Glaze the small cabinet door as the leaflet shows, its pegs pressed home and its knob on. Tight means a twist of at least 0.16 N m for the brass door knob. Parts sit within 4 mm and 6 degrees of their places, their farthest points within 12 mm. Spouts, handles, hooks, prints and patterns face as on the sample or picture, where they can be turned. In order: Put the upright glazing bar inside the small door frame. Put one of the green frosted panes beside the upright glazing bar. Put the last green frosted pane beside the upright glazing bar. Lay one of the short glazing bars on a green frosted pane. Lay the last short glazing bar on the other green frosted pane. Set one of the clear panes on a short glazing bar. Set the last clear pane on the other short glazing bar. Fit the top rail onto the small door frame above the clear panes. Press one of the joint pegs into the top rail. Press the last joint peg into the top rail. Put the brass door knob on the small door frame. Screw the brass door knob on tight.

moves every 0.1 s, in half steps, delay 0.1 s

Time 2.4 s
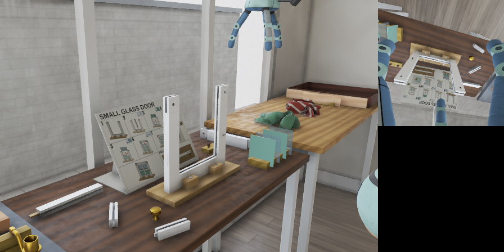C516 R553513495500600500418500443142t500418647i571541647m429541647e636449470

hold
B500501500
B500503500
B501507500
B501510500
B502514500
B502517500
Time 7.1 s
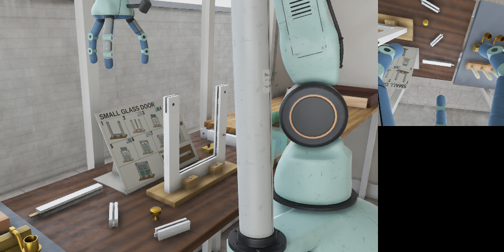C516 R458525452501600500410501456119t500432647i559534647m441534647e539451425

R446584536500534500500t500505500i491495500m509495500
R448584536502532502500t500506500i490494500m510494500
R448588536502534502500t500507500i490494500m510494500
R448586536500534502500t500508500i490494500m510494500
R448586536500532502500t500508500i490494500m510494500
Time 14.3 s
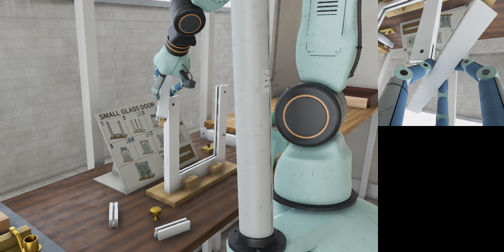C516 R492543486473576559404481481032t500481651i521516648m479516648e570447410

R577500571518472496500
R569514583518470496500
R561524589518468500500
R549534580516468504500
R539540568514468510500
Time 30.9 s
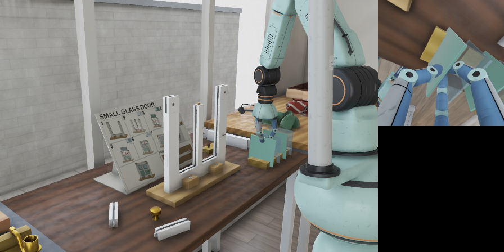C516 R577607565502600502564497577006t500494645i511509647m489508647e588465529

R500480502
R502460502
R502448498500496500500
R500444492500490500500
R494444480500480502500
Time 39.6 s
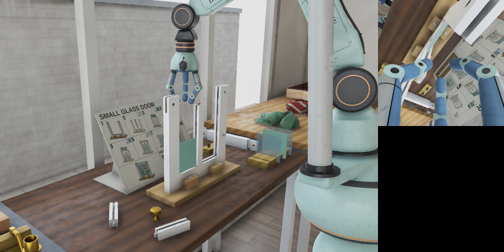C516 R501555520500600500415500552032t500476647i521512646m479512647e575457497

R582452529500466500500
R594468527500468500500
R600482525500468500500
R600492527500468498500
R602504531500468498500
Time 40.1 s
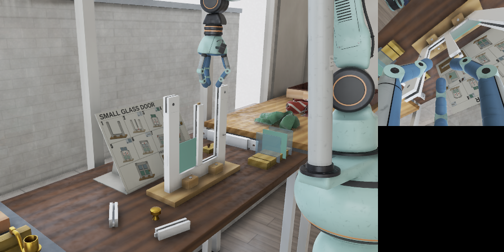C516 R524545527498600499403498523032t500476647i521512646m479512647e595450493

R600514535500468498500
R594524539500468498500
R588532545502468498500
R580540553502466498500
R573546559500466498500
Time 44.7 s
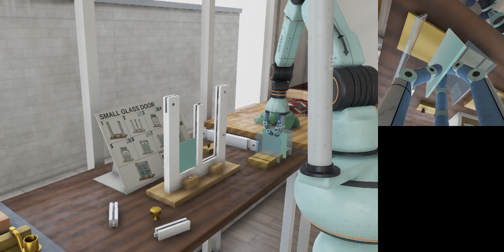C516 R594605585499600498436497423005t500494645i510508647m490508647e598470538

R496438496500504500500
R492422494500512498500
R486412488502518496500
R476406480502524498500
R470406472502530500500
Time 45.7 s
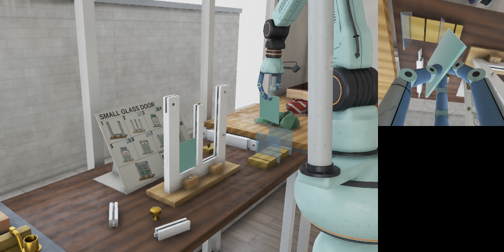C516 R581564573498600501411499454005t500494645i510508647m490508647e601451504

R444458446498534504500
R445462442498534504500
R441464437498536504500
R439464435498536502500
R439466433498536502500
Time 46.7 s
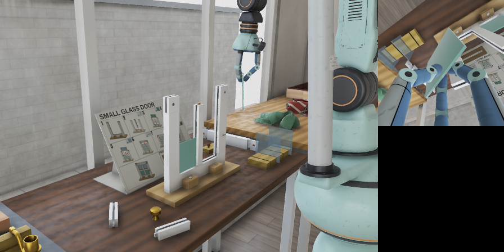C516 R549542540496600503402495520005t500494645i510508647m490508647e611447483

R436464453494534502500
R434466465492534502500
R432468477492534502500
R426472493496534502500
R426480507500530504500
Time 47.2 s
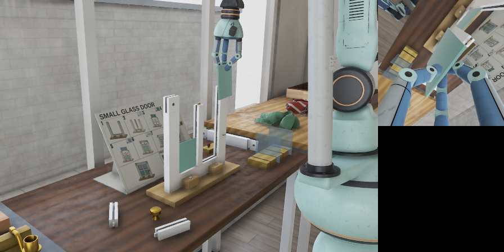C516 R531532529495600500414495551005t500494645i510508647m490508647e607447487

R442496521506520504500
R468512528508510504500
R492522524506504504500
R508526518
R508518510
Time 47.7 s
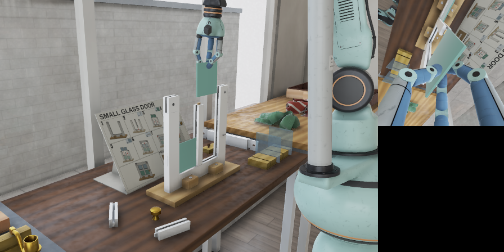C516 R519533534492600505424491564005t500494645i510508647m490508647e598449491

hold
hold
hold
R502500498502498502500
R502500498504496504500
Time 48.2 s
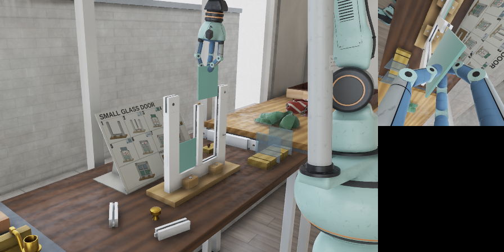C516 R520535535492600506424490564005t500494645i510508647m490508647e599449491

R506500504
R510502510
R510504514
R510504512
R506506506
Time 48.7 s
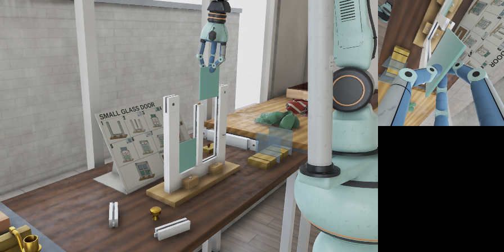C516 R522535537490599507423488563005t500494645i510508647m490508647e600448491

R502510502
R498512498
R498512498
R500512498
R500512500
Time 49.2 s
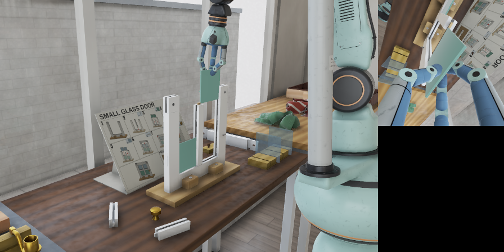C516 R522539537490599507423488563005t500494645i510508647m490508647e599449491

R500508500
hold
hold
hold
R500518500
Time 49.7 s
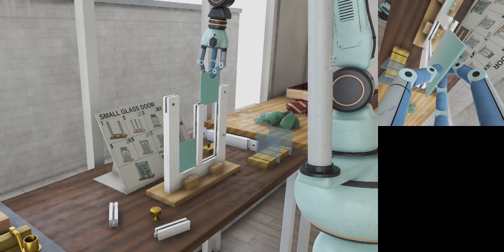C516 R522540537490599507423488563005t500494645i510508647m490508647e599449491

R500540500498500498500
R498560502492500490500
R496572502488500484500
R496582502488500484500
R498580502492500490500
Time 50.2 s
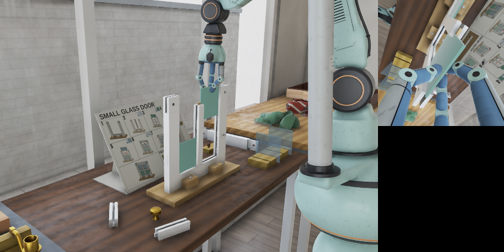C516 R522554537498600501422498563005t500494645i510508647m490508647e591451496

R502582500496500496500
R502580500
R500580500
R500580500
R502578498
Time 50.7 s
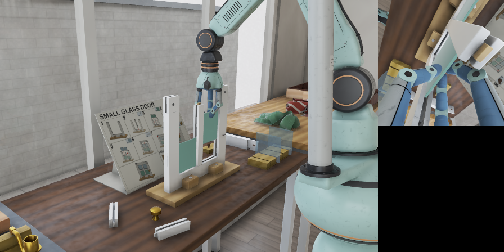C516 R522580538502600498422503563005t500494645i510508647m490508647e576459506

R500570498500500500500
R500552500
R500534500
R502520500
R502514500
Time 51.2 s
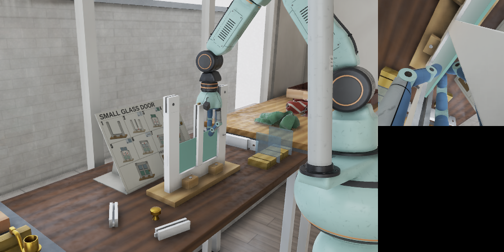C516 R522593538502600498422503563005t500494645i510508647m490508647e569464510

R500510498
hold
R500500500
hold
Rt500503499i500498500m500498500
Rt500501500i500499500m500499500
Rt500499500i501500500m499500500
Rt500498499i502501499m498501499
Rt500496499i504502499m496502499
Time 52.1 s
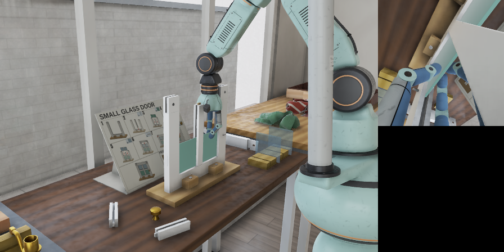C516 R522594537502600498422503563008t500492646i511509647m489509647e569464510

Rt500481499i515507499m485507499
Rt500471500i525511499m475512499
Rt500476501i519509500m481509500
Ri511505500m490505500
hold
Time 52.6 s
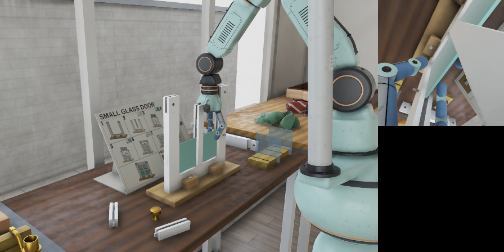C516 R522594537502600498422503563059t500463646i532519646m467519646e569464511

hold
hold
hold
R496494504502502502500
R492484508504502502500
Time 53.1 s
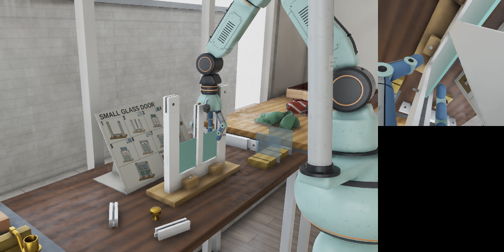C516 R522594538502600498422502563062t500461646i534520646m467520646e569464510

R494470506502502502500
R498454502
R500432500
R500414500
R498406502500498500500
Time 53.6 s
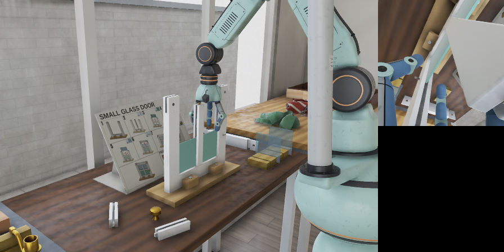C516 R521581539500600500423500564062t500461646i534520646m467520646e577458505

R488400504500496500500
R466410506500486498500
R440420507500474498500
R418436497498468498500
R408456483498468498500
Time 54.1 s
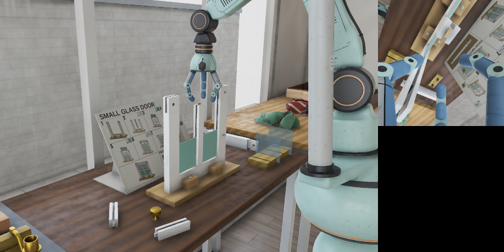C516 R512556540501600500415501553062t500461646i534520646m467520646e578456502

R404484467500468498500
R406510457500472500500
R408528451500476502500
R414538447500480504500
R422546443500482504500
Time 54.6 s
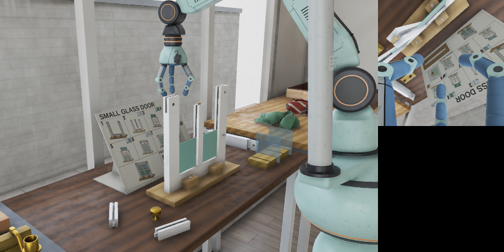C516 R486556530502600500404502529062t500461646i534520646m467520646e561466502

R429552439498482502500
R435556435498482500500
R439556435500482500500
R443558431500482502500
R449560428498482502500
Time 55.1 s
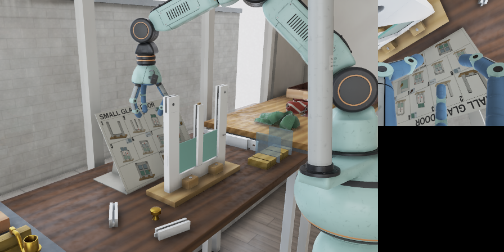C516 R467571513502600500401502512062t500461646i534520646m467520646e545478497

R457562426500484500500
R463562424500484500500
R467564422500484502500
R473564422500486502500
R479564420500488502500
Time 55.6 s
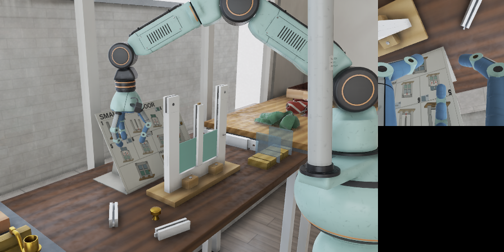C516 R457586494502600500400502498062t500461646i534520646m467520646e535488489

R481566418500488504500
R483568422500488504500
R485570424500488502500
R487572432500488502500
R488572446498488500500
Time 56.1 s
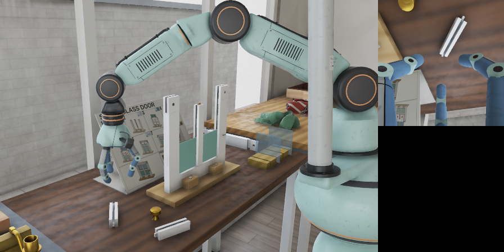C516 R452605472501600500401501486062t500461646i534520646m467520646e527501478

R494564470
R498550492
R500528500500500502500
hold
hold
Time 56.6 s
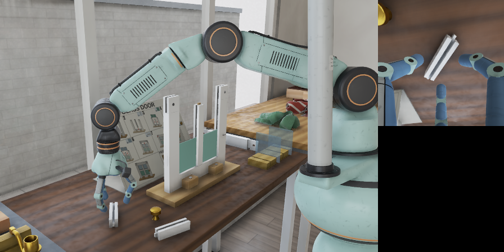C516 R450620465501600500402501481062t500461646i534520646m467520646e523512474

hold
R500512500
R500522500
R500528502
R500530502
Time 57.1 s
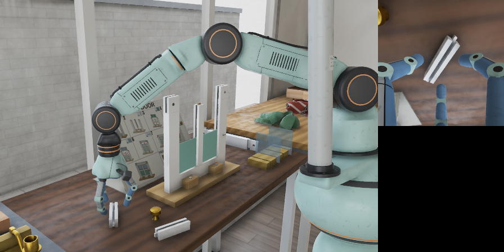C516 R450622465500600500402500481062t500461646i534520646m467520646e523513474

R500530500
R498524500
R500514502
hold
hold
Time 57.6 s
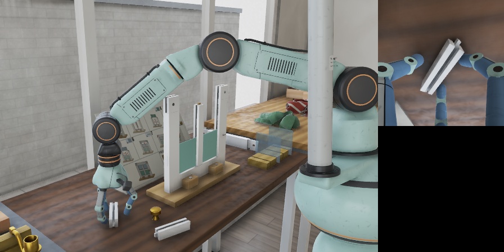C516 R450629465500600500402500481062t500461646i534520646m467520646e521518474

hold
Rt500510500i491494500m509495500
Rt500510504i490494501m510494501
Rt500510504i490494501m510494501
Rt500513502i490494500m509494500
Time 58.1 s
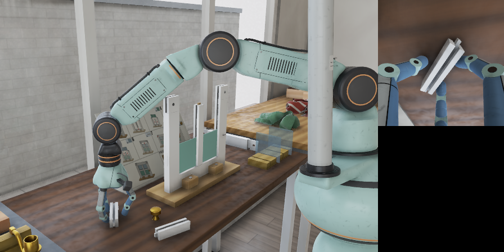C516 R450629465500600500402500481045t500469649i527515647m474515647e521518474

Rt500519498
Rt500518496
Rt500523493i495496499m505495499
Rt500526489i493491497m508491497
Rt500528487i491486496m510486496
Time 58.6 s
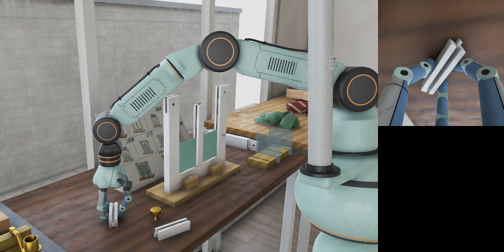C516 R450629465500600500402500481030t500483650i520517648m480517648e521517474

Rt500531482i490480493m510480493
Rt500531481i490477491m510477491
Ri489477491m511477491
R500496500
R500480500
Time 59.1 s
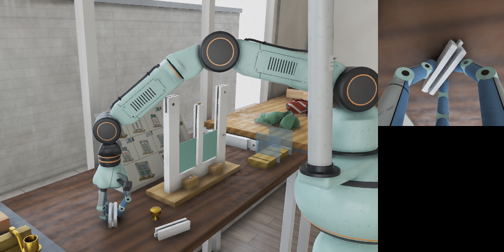C516 R450629465500600500402500481028t500484650i519516648m481516648e521518474

R500460500
R500446502
R504436504500504500500
R510420514500512498500
R518406524500516498500
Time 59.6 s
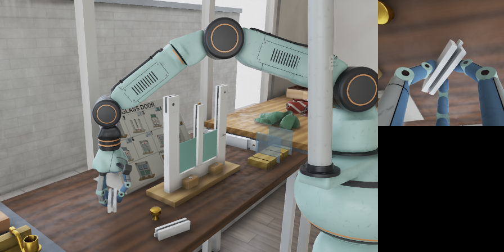C516 R451613466500600500401500485028t500484650i519516648m481516648e525506475

R522402528500520500500
R524402530500520500500
R524402532500520500500
R524400534500522498500
R524400532500522498500
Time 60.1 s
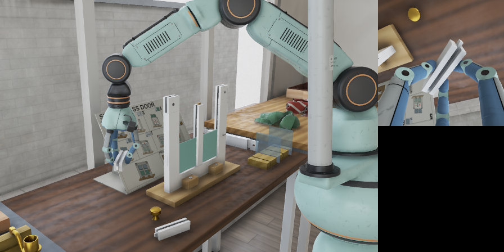C516 R457586475500600500400500504028t500484650i519516648m481516648e536486481

R522398532500522498500
R524400534500520498500
R526400536500520498500
R532404538500522498500
R538410542500522498500
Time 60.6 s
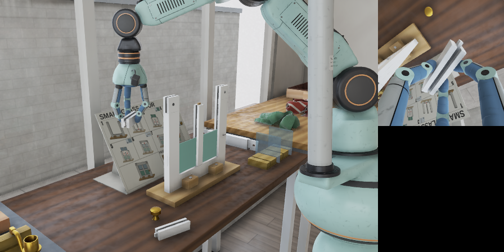C516 R465558484500600500403500524028t500484650i519516648m481516648e548472485

R546414548500522498500
R552426552500520500500
R561438561502520500500
R569450565502520500500
R575466569500520500500
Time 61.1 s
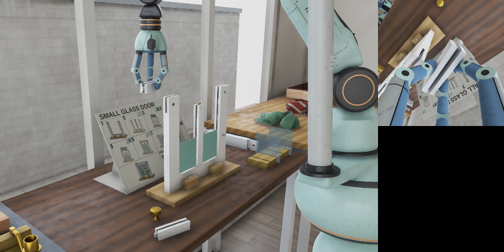C516 R478540498500600500409500541028t500484650i519516648m481516648e561463490

R579482569498518500500
R581498569498518500500
R581516565498518500500
R572542553498520498500
R556560534500520496500
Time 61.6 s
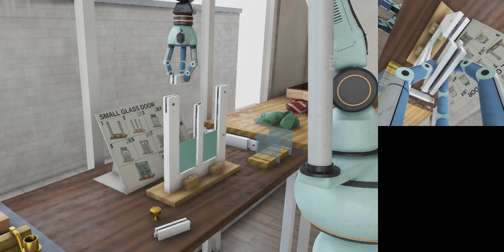C516 R500539516498600498418500557028t500484650i519516648m481516648e580454494

R530564514504516496500
R506554496504508498500
R492542486
R490532486
R494518492
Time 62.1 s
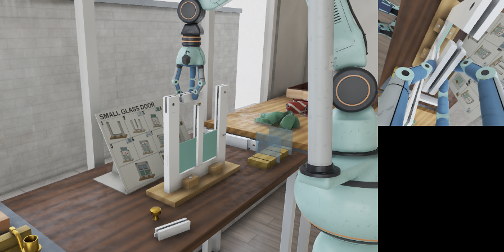C516 R505555517500600499423501564028t500484650i519516648m481516648e580454495

R498506498
hold
hold
R494502496500502500500
R490506490
R490508488
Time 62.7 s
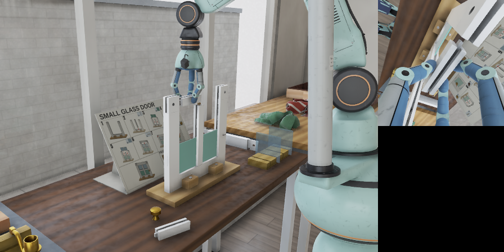C516 R504556516500600499424501565028t500484650i519516648m481516648e578455495

R490506488
R494508492
R498512498
R500514500
R500514500
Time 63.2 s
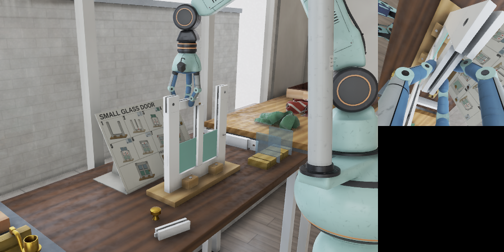C516 R502559514500600499424501565028t500484650i519516648m481516648e576456495

R502514500
R502514502
R500508502
hold
hold
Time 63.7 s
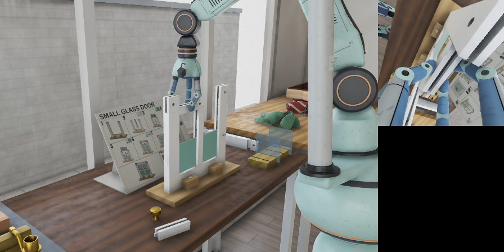C516 R502562514500600499424501565028t500484650i519516648m481516648e575456496

R500518500
R500540500
R500562500498498500500
R500576500
R502578500500498500500
